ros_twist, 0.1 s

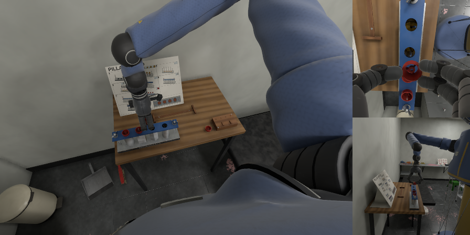R 564 -62 185, 0 0 -100, -99 14 0, 25, tips 0 -26 159, 15 22 161, -15 22 161. Head -22 53. Camera 125 -31 784, 55 -23 -81, -38 -92 0

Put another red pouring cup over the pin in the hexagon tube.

twist: {linear: {x: 0.007, y: -0.001, z: -0.030}, angular: {x: 0.00, y: 0.00, z: 0.00}}
gripper: {position: 0.010}
thumb: {thumb_x: 0.000, thumb_y: 0.000, thumb_z: 0.000}
index: {index_x: 0.000, index_y: 0.000, index_z: 0.000}
middle: {middle_x: 0.000, middle_y: 0.000, middle_z: 0.000}
head: {pan: 0.00, tilt: 0.00}
